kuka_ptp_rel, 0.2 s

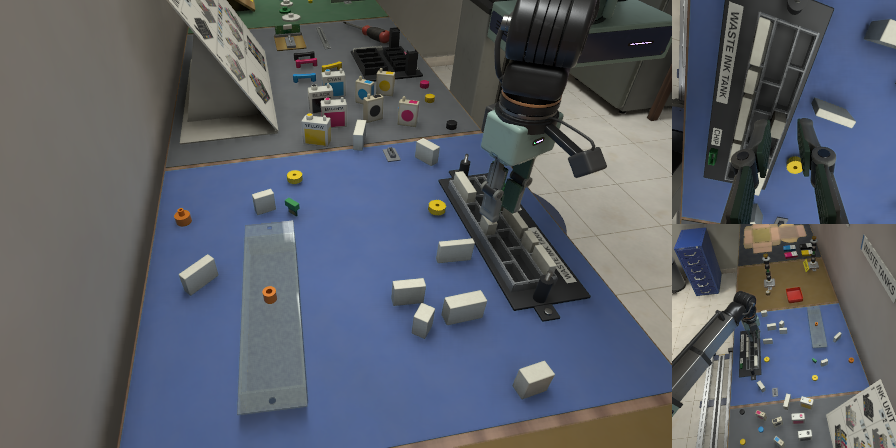R joints 36 96 143 150 0 -96 -56, 656 -443 82, 0 0 -100, 34 -94 0, 24. Torso joints 567. Base. Camera 1093 -734 480, -74 11 -66, 17 98 -2

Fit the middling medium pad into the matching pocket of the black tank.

PTP_REL {A1 1.20, A2 -0.22, A3 16.6, A4 16.5, A5 0.06, A6 0.12, A7 -15.87}
